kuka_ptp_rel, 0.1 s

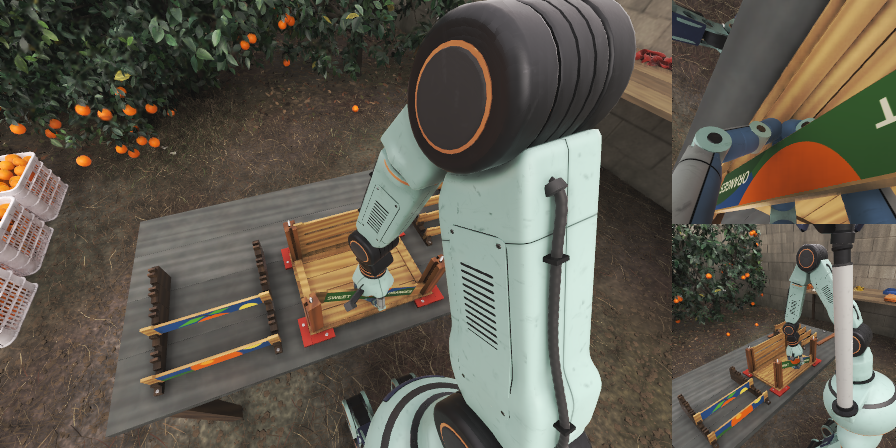R joints -5 21 140 -17 17 18, 275 7 53, -8 -8 -99, 100 5 -8, 0, tips 0 -10 145, 5 2 146, -8 3 145. Torso joints 277. Base. Head -18 52. Camera 44 186 721, 59 -20 -79, -32 -95 0

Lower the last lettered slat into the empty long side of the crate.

SET_middle({middle_x 0.7, middle_y -1.0, middle_z 0.8})
